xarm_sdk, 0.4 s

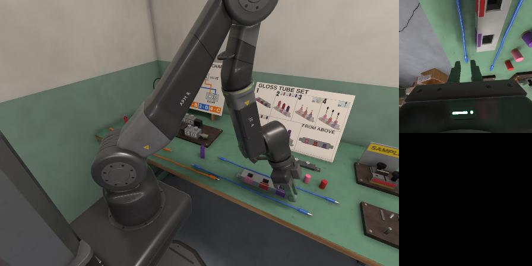R 343 -409 65, 0 -47 -89, 100 -5 2, 22. Base. Camera -140 -344 562, 72 43 -54, 50 -87 -2
arm.set_servo_cartesian([342.6, -408.8, 65.0, 178.6, 27.7, 86.4])
arm.set_gripper_position(172)
base.move(0.0, 0.0, 0.0)

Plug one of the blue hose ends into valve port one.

arm.set_servo_cartesian([341.1, -414.0, 64.3, 179.7, 28.0, 87.4])
